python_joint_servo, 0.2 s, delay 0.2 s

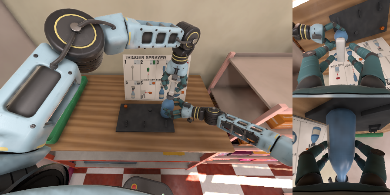R joints 57 45 -90 86 -17 24 -16, 526 -35 93, 30 89 -33, -95 32 0, 56, tips 18 -36 131, 19 37 131, -19 36 131, -19 -37 131. L joints 114 -3 -119 59 -53 79 135, 529 -28 257, -1 0 -100, 12 99 0, 35, tips 19 26 131, 19 -26 131, -19 -26 131, -19 26 131. Torso joints 752. Head 12 50. Camera 130 14 628, 63 13 -77, 21 -98 0
right.servo_j([0.995, 0.784, -1.572, 1.499, -0.289, 0.420, -0.283])
right.gripper.move(0.056)
right.move_thumb(0.018, -0.036, 0.131)
right.move_index(0.019, 0.037, 0.131)
right.move_middle(-0.019, 0.036, 0.131)
right.move_ring(-0.019, -0.037, 0.131)
left.servo_j([1.998, -0.053, -2.086, 1.035, -0.920, 1.383, 2.358])
left.gripper.move(0.035)
left.move_thumb(0.019, 0.026, 0.131)
left.move_index(0.019, -0.026, 0.131)
left.move_middle(-0.019, -0.026, 0.131)
left.move_ring(-0.019, 0.026, 0.131)
torso.move(0.752)
head.move(0.208, 0.871)

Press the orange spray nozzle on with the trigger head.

right.servo_j([0.995, 0.785, -1.572, 1.500, -0.289, 0.420, -0.283])
right.gripper.move(0.042)
right.move_thumb(0.018, -0.004, 0.122)
right.move_index(0.020, -0.013, 0.109)
right.move_middle(-0.018, -0.013, 0.107)
right.move_ring(-0.018, 0.012, 0.109)
left.servo_j([1.978, -0.050, -2.108, 1.066, -0.934, 1.332, 2.424])
left.gripper.move(0.036)
left.move_ring(-0.019, 0.025, 0.131)
